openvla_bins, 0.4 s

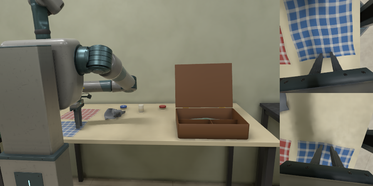R -402 214 1408, 3 97 23, -10 23 -97, 32. L -628 218 1432, 6 97 23, -10 23 -97, 32. Base. Camera 535, -4 -97 -23

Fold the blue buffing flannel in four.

128 129 128 128 128 128 64 128 129 128 128 128 128 63 128 128 128
